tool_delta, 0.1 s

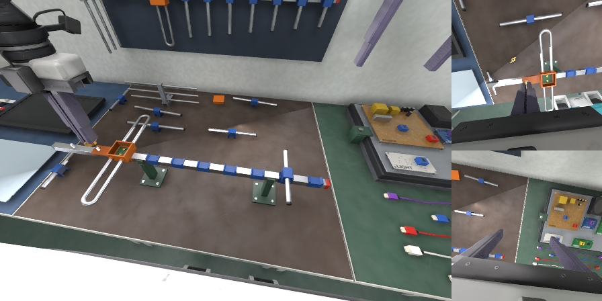R 348 162 360, 0 100 0, 99 0 -14, 128. L -311 285 266, -2 99 -14, 99 0 -16, 3. Base. Head 8 52. Camera 435, 0 78 62, 100 0 0

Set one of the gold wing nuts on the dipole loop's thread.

R500500500 L500499505500500500497 B500500500
